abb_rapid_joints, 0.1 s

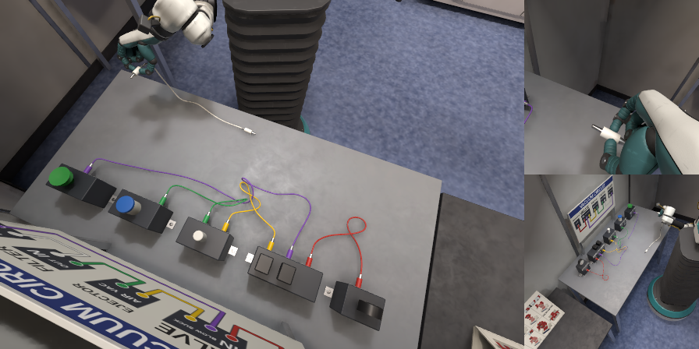R joints -12 10 133 -44 -109 101, 274 -400 183, 38 -27 -89, -34 -93 14, 3, tips 17 34 106, 18 57 108, 6 45 63, -10 43 56, -22 42 51. Torso joints 449. Base. Camera 789 -69 718, -35 1 -94, 3 100 0
MoveAbsJ [-12.3,10.0,132.9,-44.2,-108.7,100.6], vmax, fine, tool0;
g_MoveTo 2.5;
Set_thumb [17.0,33.7,106.2];
Set_index [18.4,57.3,107.8];
Set_middle [6.4,45.2,62.6];
Set_ring [-10.2,42.6,55.9];
Set_little [-21.9,41.6,51.1];
Set_torso [448.9];
Set_base [0.0,0.0,0.0];

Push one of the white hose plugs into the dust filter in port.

MoveAbsJ [-6.8,9.8,125.1,-39.4,-106.7,104.3], vmax, fine, tool0;
g_MoveTo 0.0;
Set_thumb [17.1,36.7,104.3];
Set_index [19.6,50.9,104.5];
Set_middle [6.4,44.5,62.8];
Set_ring [-10.7,42.0,56.3];
Set_little [-21.3,40.8,51.4];
Set_base [-0.1,-0.1,0.0];
